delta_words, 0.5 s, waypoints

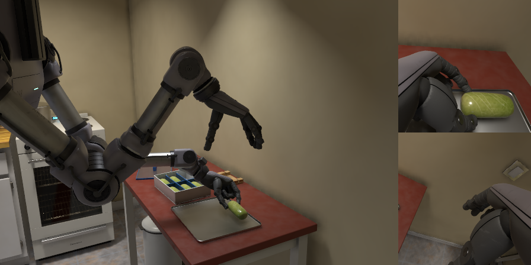R 73 216 775, 1 100 -1, 98 0 19, 96, tips 15 -12 123, 26 105 124, 5 106 125, -16 106 122, -40 102 103. L 102 510 1062, 34 72 -60, -82 -8 -56, 19, tips 12 -22 124, 22 -68 125, 5 -44 68, -11 -40 60, -27 -37 55. Base. Camera 553, -1 23 97, 100 2 0

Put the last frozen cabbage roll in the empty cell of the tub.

R right 0 L left 54 up 46 away 95 tipaway 10 tipleft 5 close 15t506476494i498523492m500500496r500498496l500499497
